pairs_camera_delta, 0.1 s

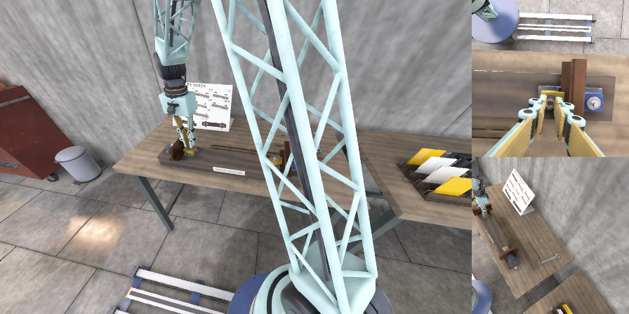R -233 -74 782, 0 75 67, -96 -19 22, 18. Base. Head -20 42. Camera 597, 0 -75 -66

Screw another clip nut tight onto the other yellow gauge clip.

position x=+0 y=+1 z=+1 rotation rx=+0.0 ry=+15.3 rz=+13.6 grip=-18 | base forward=+0 left=+0 turn_left=+0.0
